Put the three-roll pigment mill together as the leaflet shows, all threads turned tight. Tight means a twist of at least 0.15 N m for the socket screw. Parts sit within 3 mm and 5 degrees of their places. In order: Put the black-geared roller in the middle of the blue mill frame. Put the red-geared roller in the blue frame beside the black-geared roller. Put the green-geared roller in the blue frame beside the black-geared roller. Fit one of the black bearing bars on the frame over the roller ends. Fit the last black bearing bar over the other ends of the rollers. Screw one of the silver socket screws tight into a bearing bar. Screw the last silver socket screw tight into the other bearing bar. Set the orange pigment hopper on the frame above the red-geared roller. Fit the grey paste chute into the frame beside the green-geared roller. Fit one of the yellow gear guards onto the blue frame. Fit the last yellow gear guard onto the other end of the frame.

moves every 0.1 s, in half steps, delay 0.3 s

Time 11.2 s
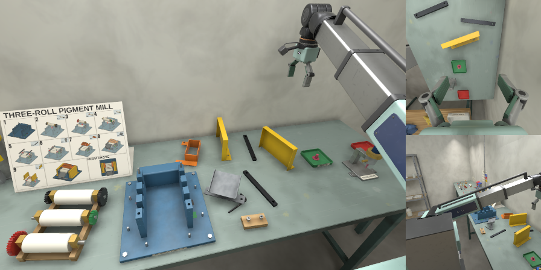C536 R593579449500600500479500598096e594529425

hold
B495500500
B482500500
B466500500
B454499500
B448499500
B450500500
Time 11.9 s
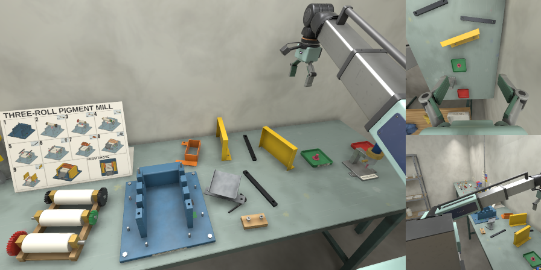C536 R600579450500600500479500598096e601529426

B460500500
B476500500
hold
hold
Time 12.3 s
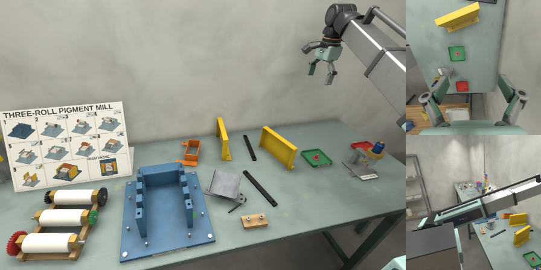C536 R621579455500600500479500598096e621529431

hold
hold
hold
hold
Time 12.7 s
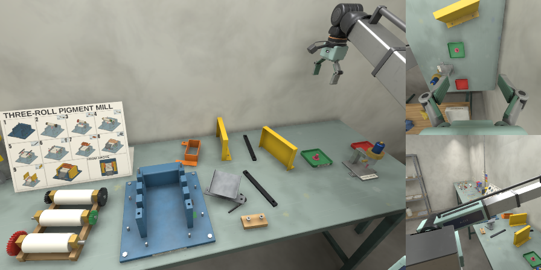C536 R622579455500600500479500598096e623529431

R481504494
R459510485
R428518473500502500500
R404526463
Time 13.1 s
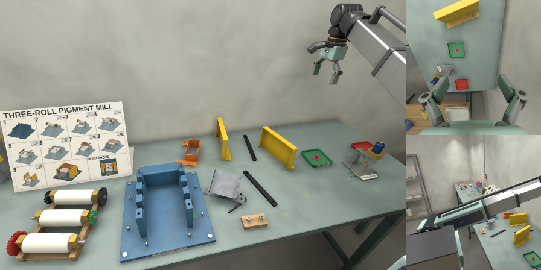C536 R621579455500600500479500598096e622529431

R386530457500504500500
R375530454
R370530451500504500500
R370530451
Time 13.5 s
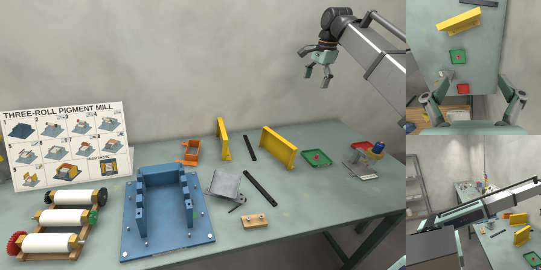C536 R608583450500600500480500598096e610532426

R370530451500504500500
R370530451
R368528450499504501500
R369528448500504503470
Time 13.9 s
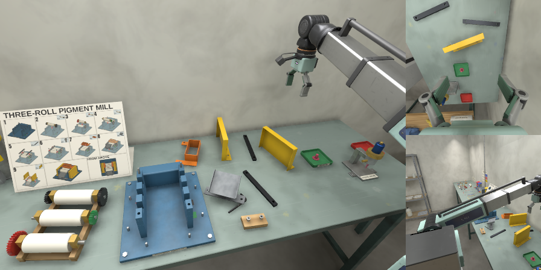C536 R586588442501600500482500598096e591537419

R368526450
R370526451
R370526451500502500500
R368526450500504500500
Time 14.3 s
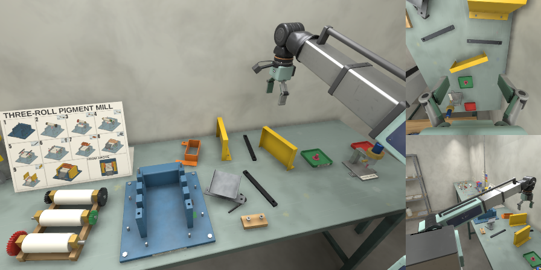C536 R564592434500600500484500599094e573541411

R368524450
R368524450499504501500
R370524451
R370526451499504501500
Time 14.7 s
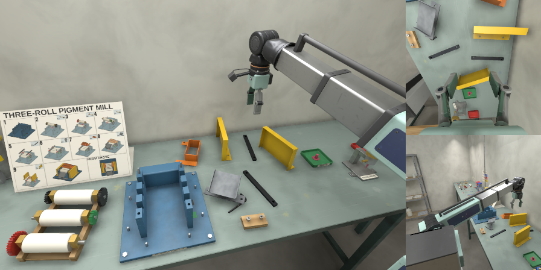C536 R542597426501600500486500599066e554545404

R368526450
R368526450500504500500
R368526450
R370526451500504500500
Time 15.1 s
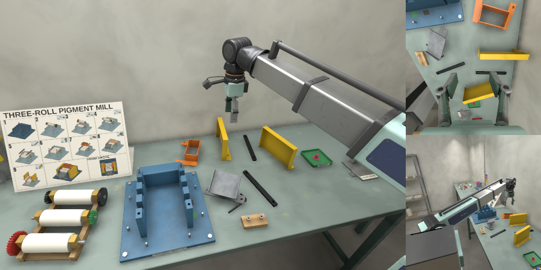C536 R521601418500600500488500599066e535548398

R370526451
R370526451500504503500
R368528450
R368530450499504501500
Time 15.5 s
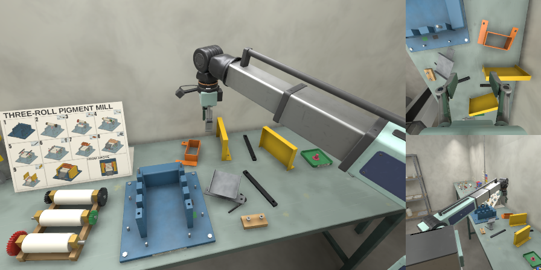C536 R499605409501600500490500599066e515552391

R368530450
R370530451500504500500
R370532451
R370534451
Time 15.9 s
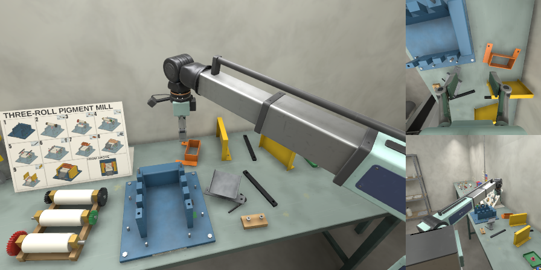C536 R477610401500600500492500600066e496556385

R370536451499504501500
R371536453
R372536451499504501500
R372540451
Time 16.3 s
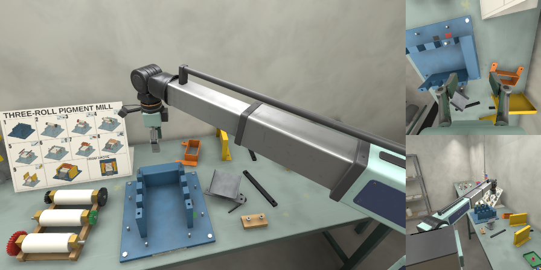C536 R455616393501600500493500600066e475561379

R372542451500504500500
R374544452
R374544452501504501500
R374548452
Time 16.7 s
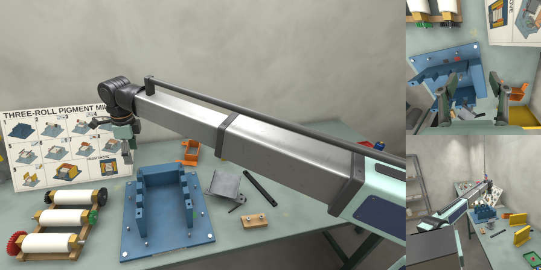C536 R434622385500600500496500600066e455566373

R375550454
R375550454499504501500
R381550456
R391548460
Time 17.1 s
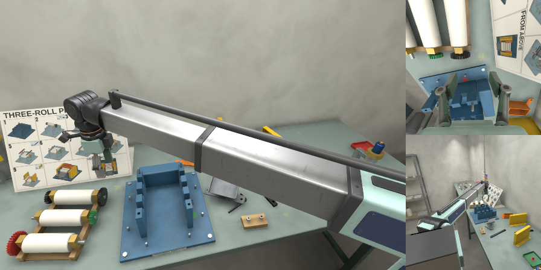C536 R413630377500600500497500600066e436573366

R414540467500502500500
R439528475
R467516486
R484508494
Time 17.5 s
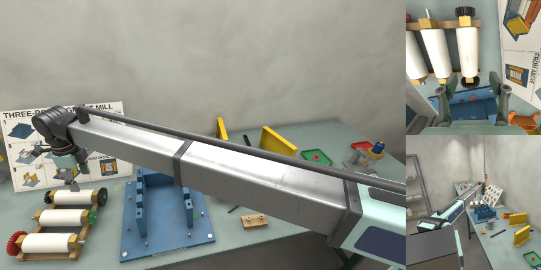C536 R395638370500600500499500600066e418580361

hold
hold
hold
R503514500
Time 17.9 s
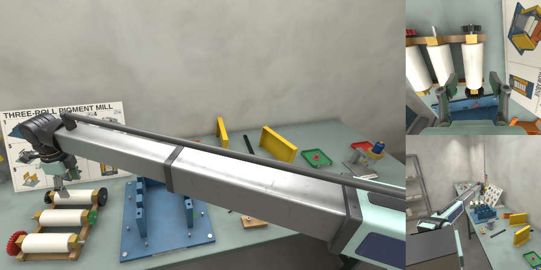C536 R390640369500600500499500600066e413582359

R503528500
R503540500
R500544500
R500542500
R500542500
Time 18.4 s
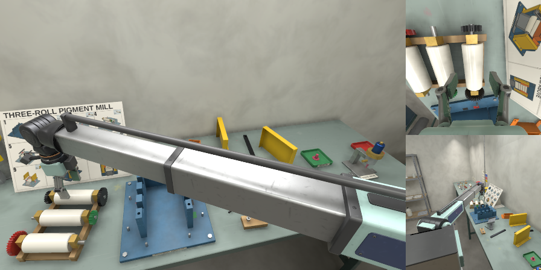C536 R391642369500600500499500600066e414585359

R500540500
R500536500
R500524500
hold
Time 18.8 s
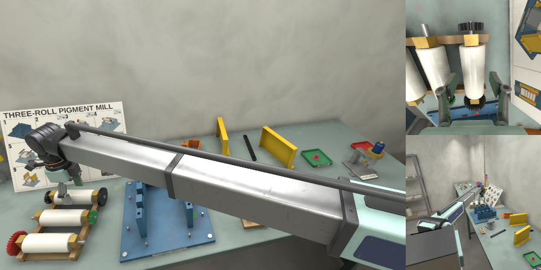C536 R391649369500600500499500600066e414592359

hold
R500500500500498500473
hold
hold
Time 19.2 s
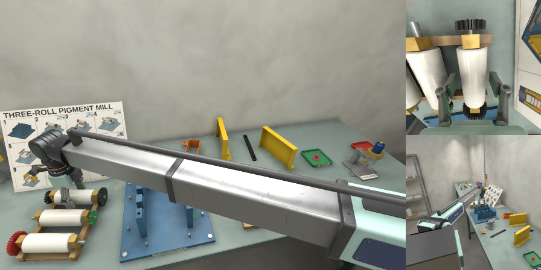C536 R391653369500600500499500600066e414594359

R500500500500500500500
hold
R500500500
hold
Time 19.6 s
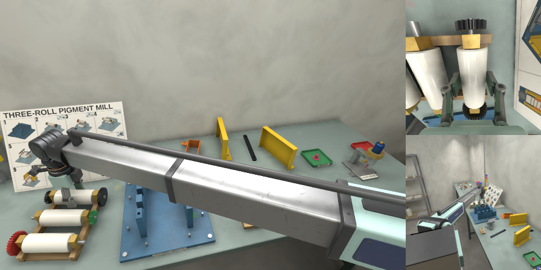C536 R391653369500600500499500600049e414594359

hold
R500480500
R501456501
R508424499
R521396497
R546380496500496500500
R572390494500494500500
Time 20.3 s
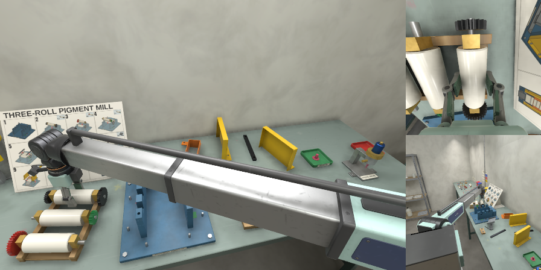C536 R391651369500600500499500600049e414590359

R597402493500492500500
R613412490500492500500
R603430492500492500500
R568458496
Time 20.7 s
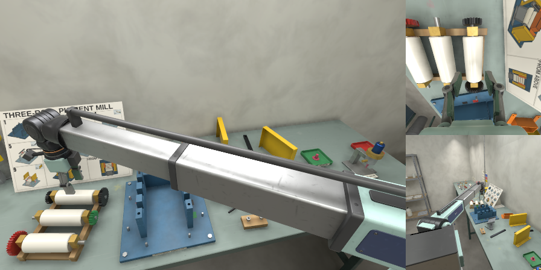C536 R399632368500600500497500600039e424573358

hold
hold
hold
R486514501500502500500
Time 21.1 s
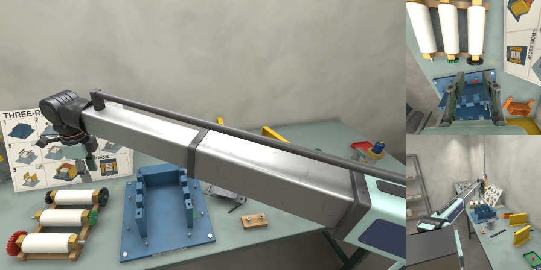C536 R414621367499600500493500600039e437566357

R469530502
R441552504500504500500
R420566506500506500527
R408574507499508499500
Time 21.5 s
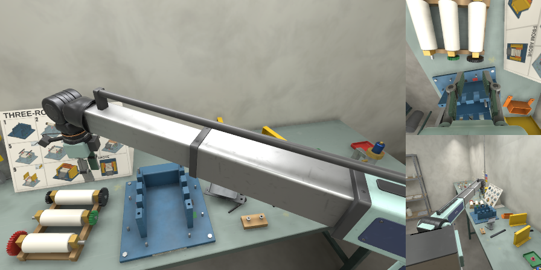C536 R413622367500600500493500600039e436567357

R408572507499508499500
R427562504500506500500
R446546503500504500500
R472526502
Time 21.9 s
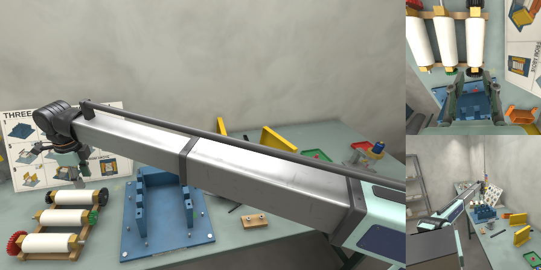C536 R401633368500600500496500600045e422577359

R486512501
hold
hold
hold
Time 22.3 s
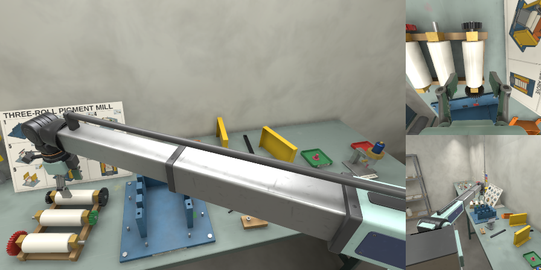C536 R392640369500600500499500600066e415582359

R500514500
R497526500
R497538500
R497542500
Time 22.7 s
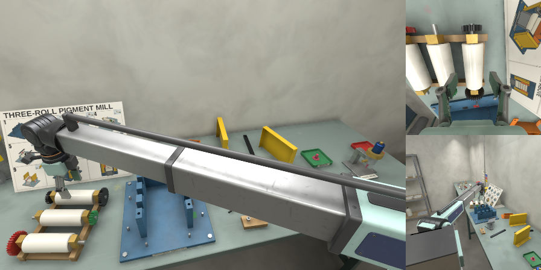C536 R392641368500600500499500600066e415583359

R500542500
R500542500
R500540500
R500534500
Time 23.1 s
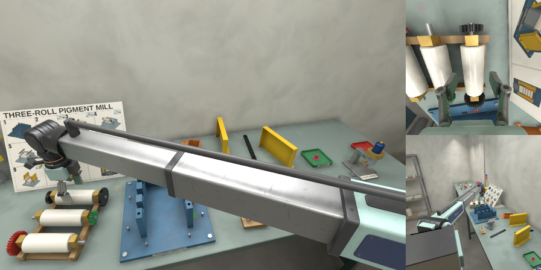C536 R391647368500600500499500600066e414589359

R500522500
hold
hold
R500500500500500500473
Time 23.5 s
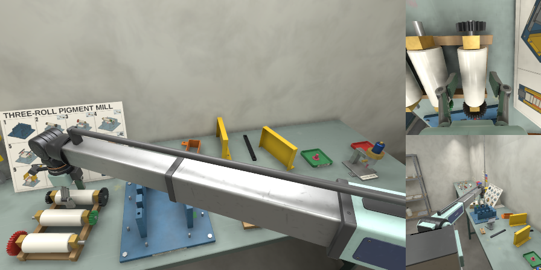C536 R391653369500600500499500600066e414594359

hold
hold
hold
hold
hold
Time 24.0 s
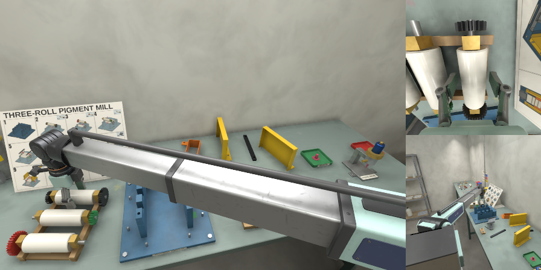C536 R391653369500600500499500600057e414594359

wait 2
R500480500
R501458499
R508424499
R521396497
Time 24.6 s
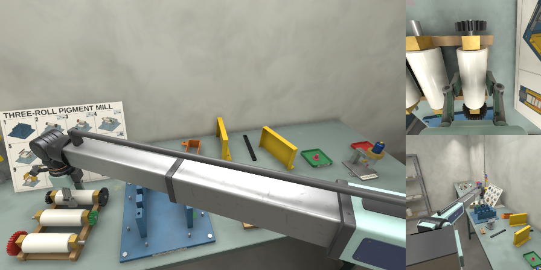C536 R391653369500600500499500600049e414594359

R546380496500496500500
R572380494500494500500
R597386493500492500500
R614398492500492500500
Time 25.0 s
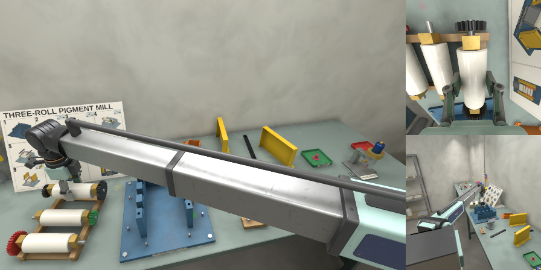C536 R394640368500600500498500600049e417582359

R623410491500490500500
R628418491500490500500
R633426489500490500500
R635434489500490500500
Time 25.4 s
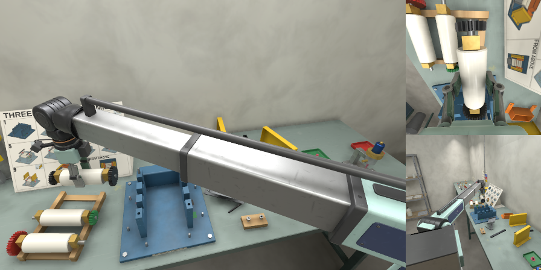C536 R411624367500600500493500600049e434567357

R641448489501490499500
R642464490501490499500
R644490489500488500500
R641516489499488499500
